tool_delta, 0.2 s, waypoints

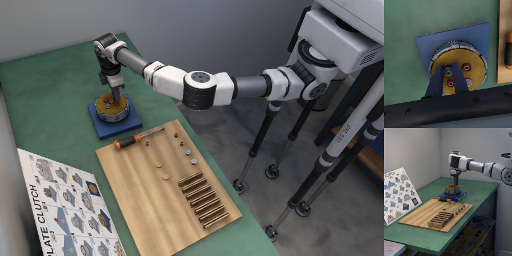R -234 824 804, 0 100 0, 48 0 -88, 19. Base. Camera 933, 5 78 62, 100 -7 0

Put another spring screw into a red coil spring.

R500500500500500500505 B500500500
